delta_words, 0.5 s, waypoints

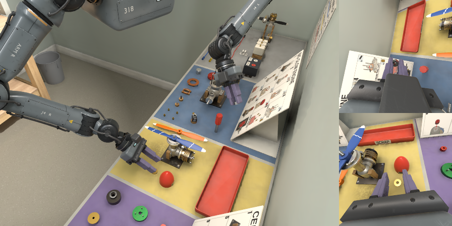R -40 787 520, 75 61 -24, -31 0 -95, 39. L 263 631 700, 30 65 -70, -67 67 33, 16. Base. Camera 838, 1 71 71, 100 -2 0

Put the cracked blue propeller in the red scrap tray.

R right 12 up 99 away 14 ccw 1 L right 0 tipaway 1 close 16 B500501500
